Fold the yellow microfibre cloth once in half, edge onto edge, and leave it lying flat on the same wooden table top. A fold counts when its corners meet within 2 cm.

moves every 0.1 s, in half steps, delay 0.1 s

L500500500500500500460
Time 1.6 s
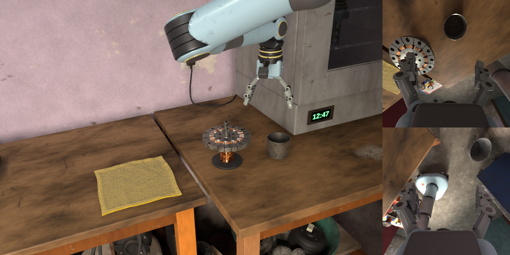C526 R728605475499600500591501459104e698574406 L550607498500600500591500459104e496540441

L492498501497494500460
L481498506493484503460
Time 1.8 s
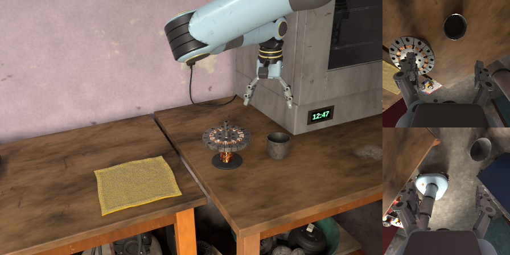C526 R728605475499600500591501459104e698574406 L550607498500600499592499460095e496539441

L462496512489470505460
L444498516485454507460
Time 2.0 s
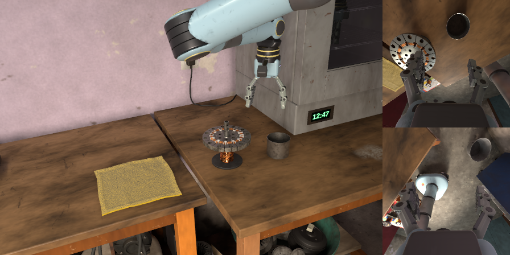C526 R728605475499600500591501459104e698574406 L545607499499600494596500473062e496539442

L429498520485444511466
L420500522483438513500
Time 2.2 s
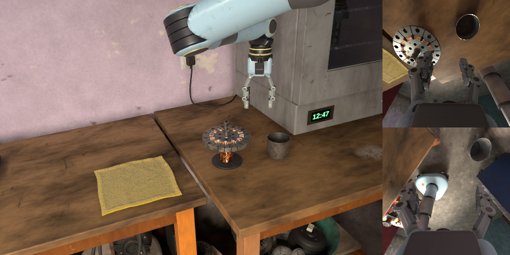C526 R728605475499600500591501459104e698574406 L540607501497599489599502488040e496536444

L417500519485434514500
L414502517488432516500
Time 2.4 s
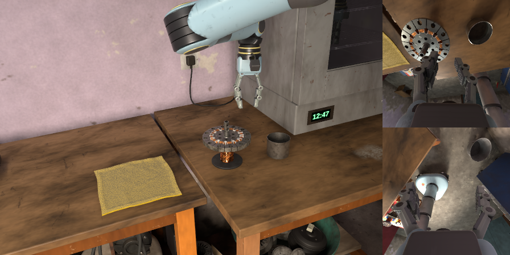C526 R728605475499600500591501459104e698574406 L531607503496598483599506511035e496536445

L412506516490432517500
L412508513493432517500
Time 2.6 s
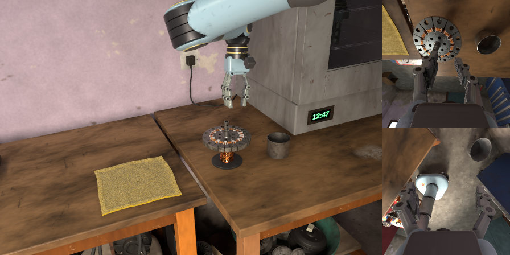C526 R728605475499600500591501459104e698574406 L522607505495597478593513534035e496535446

L411510510494432518500
L411512507496432519500
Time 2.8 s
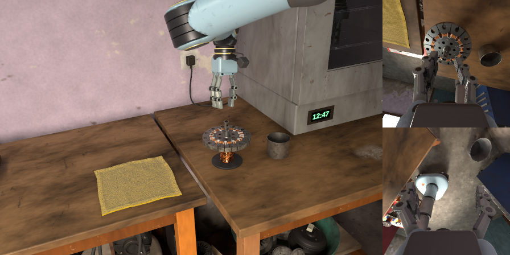C526 R728605475499600500591501459104e698574406 L513608506495597474582519555035e496534447

L412516506499432519500
L410518505502434518500
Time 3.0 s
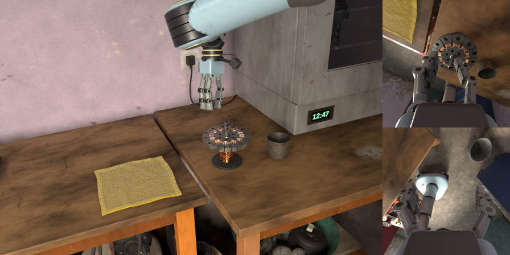C526 R728605475499600500591501459104e698574406 L504610507495596472565524572035e496534447

L410520502503434520500
L410522499504432518500
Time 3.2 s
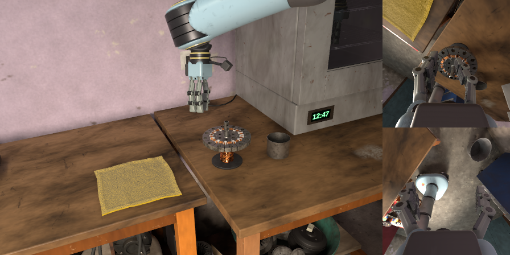C526 R728605475499600500591501459104e698574406 L492612508496596472539528588035e496535448

L411526497507432515500
L409528496508432513500
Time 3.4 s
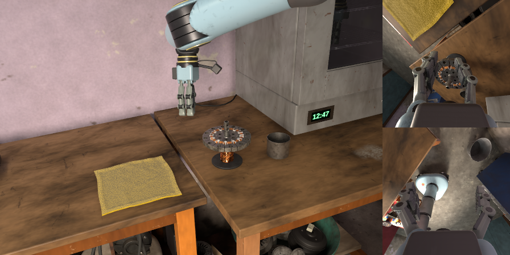C526 R728605475499600500591501459104e698574406 L485614507498596473521527594035e497535448

L414528492509436511500
L421526493509440511500
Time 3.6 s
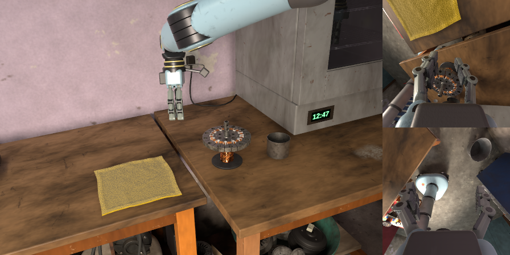C526 R728605475499600500591501459104e698574406 L476617507501597475498525597035e498536449

L436524493509452509500
L452520495506464505500
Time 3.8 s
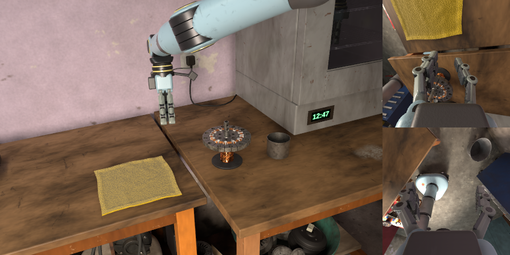C526 R728605475499600500591501459104e698574406 L468620506503598479476521595035e499537450

L471512496505478504500
L486504499
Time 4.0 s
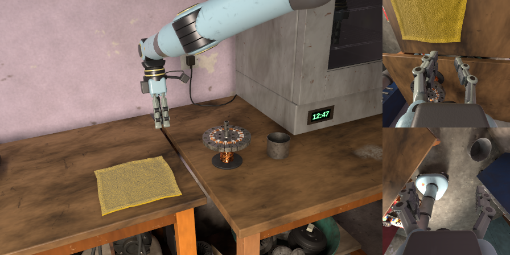C526 R728605475499600500591501459104e698574406 L466621506504598480470520593035e500538452

hold
hold
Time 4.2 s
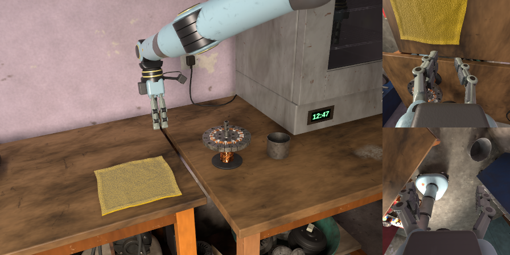C526 R728605475499600500591501459104e698574406 L465621506503598481469519593035e500538452

hold
R500504500 L502506501500500500500
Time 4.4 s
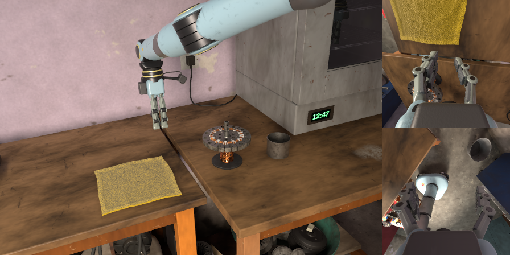C526 R728605475499600500591501459104e698574406 L465621506503598481469519593035e500538452

R501518498e500518500 L500520500e502520501
R500536497e500538500 L501536498e500536500
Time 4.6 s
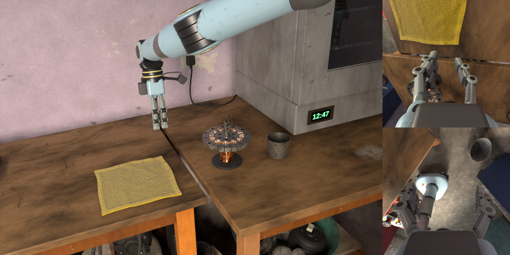C526 R728607475499600500591501459104e698574406 L465624506503598481469519593035e501540452

R500546497e500548500 L501546498e497546498
R500540500e499546502 L500540500e497542498
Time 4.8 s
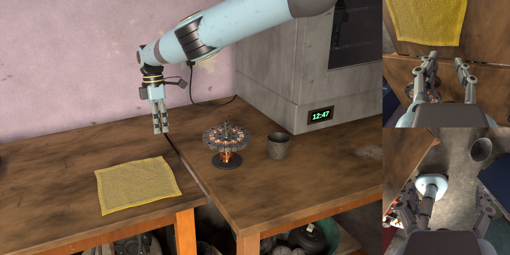C526 R728611474499600500591501459104e698580406 L465627506503598481469519593035e501544452

R500528500e502532501 L500528500e497530498
hold
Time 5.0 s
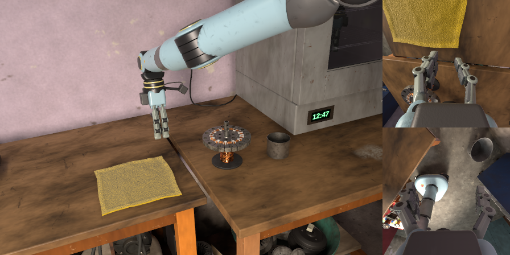C526 R728615474499600500591501459104e698584406 L465631506503598480469520593035e500548452

hold
hold
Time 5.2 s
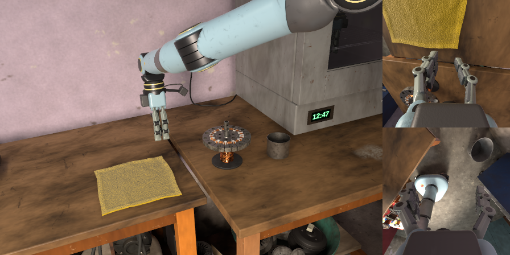C526 R728614475499600500591501459104e698584406 L465631506503598481469519593035e500548452

hold
hold
L494514501506500502500
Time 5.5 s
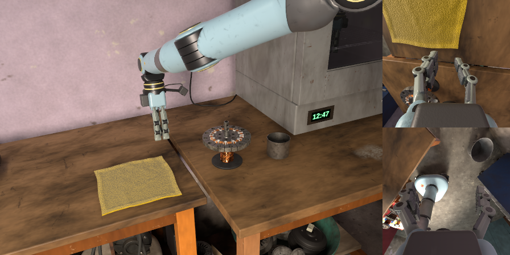C526 R728615475499600500591501459104e698584406 L465631506503598481469519593035e500548452

L489532502514500505500
L485556504520498507500
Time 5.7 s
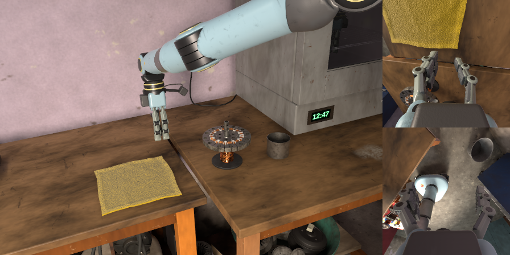C526 R728615475499600500591501459104e698584406 L464634506502599485469515594035e500549450

L481572506523498509500
L485576507521498508500
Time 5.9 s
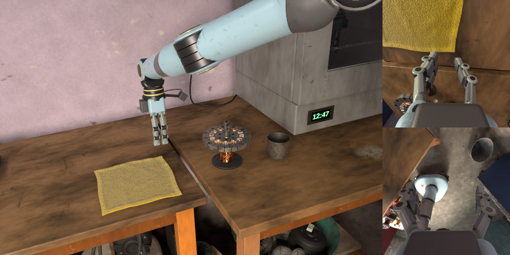C526 R728615474499600500591501459104e698584406 L463639506500599490468509594035e501552449

L489566505515500506500
L495548504509500504500
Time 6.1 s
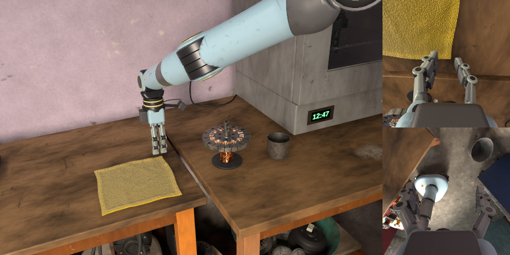C526 R728615474499600500591501459104e698584406 L462646507498600497467502595035e504555450

L499534502
L500518500
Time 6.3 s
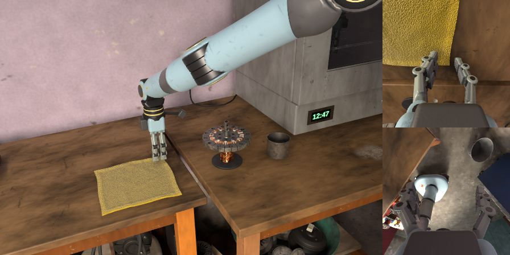C526 R728615474499600500591501459104e698584406 L461651507496600500467499595036e506557452

hold
L500512500
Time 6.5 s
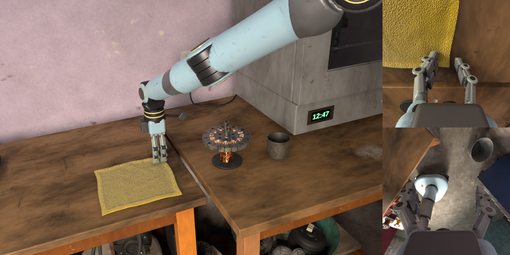C526 R728615474499600500591501459104e698584406 L461651507496600500468499595035e507557452

L500512500
hold
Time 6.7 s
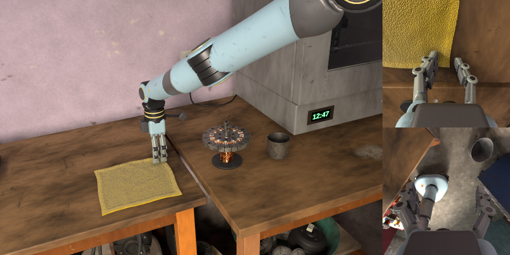C526 R728615474499600500591501459104e698584406 L461651507496600499468499595035e507557453

hold
L499506494503500500496
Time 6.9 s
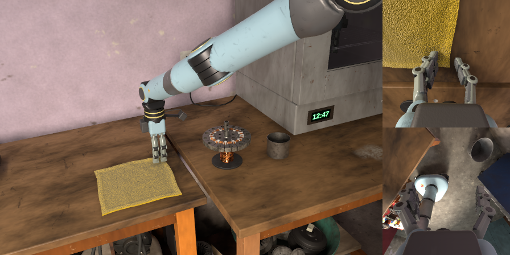C526 R728615474499600500591501459104e698584406 L461651507496600499467500595035e507557453

L501502488503500500481
L503502485
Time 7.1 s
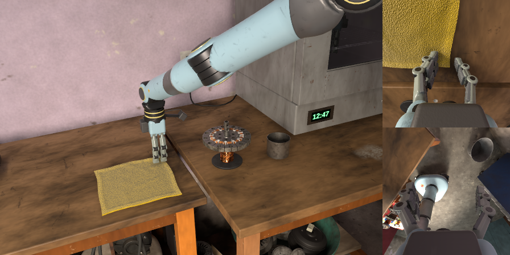C526 R728615474499600500591501459104e698584406 L461651507496600500467499595031e505557449

L504502488502500501473
L504502491
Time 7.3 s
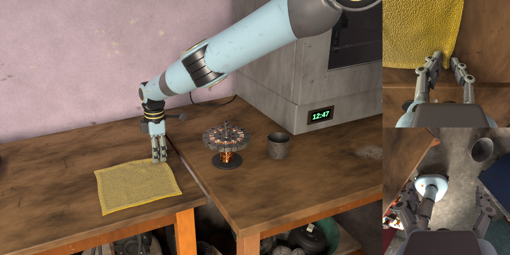C526 R728615474499600500591501459104e698584406 L461651505496600500468499595014e503556447

L503502492500500500500
hold
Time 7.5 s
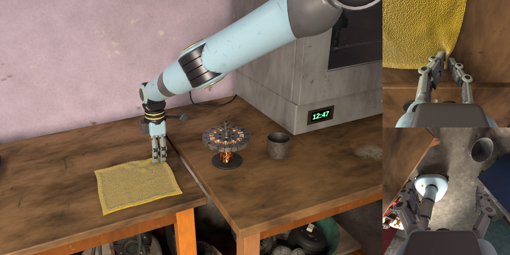C526 R728615474499600500591501459104e698584406 L462651504496600500468499595005e502556445

hold
hold
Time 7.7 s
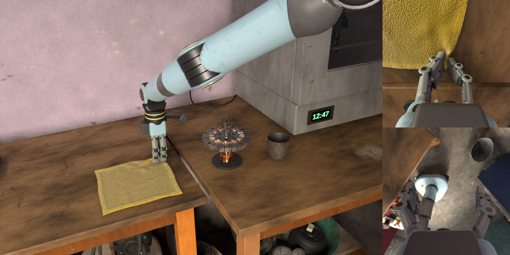C526 R728615474499600500591501459104e698584406 L462651504496600500468499595005e502556445

L502486494497500498500
L504468488491500496500
L508452476481500492500
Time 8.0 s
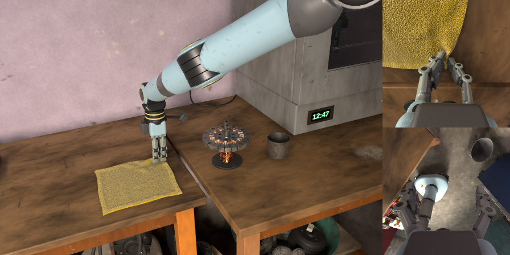C526 R728615475499600500591501459104e698584406 L462649504497600498468500595005e500554444

L514450463472500487500
L518452454467500484500
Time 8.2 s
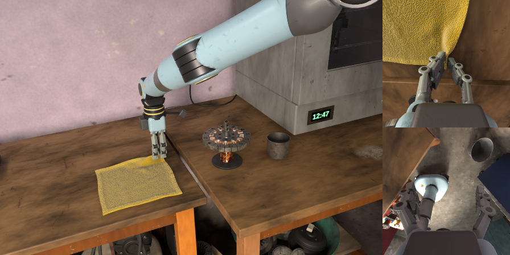C526 R728615474499600500591501459104e698584406 L463645501500600491468508594005e498551445

L523460448466500483500
L524466439464500484500
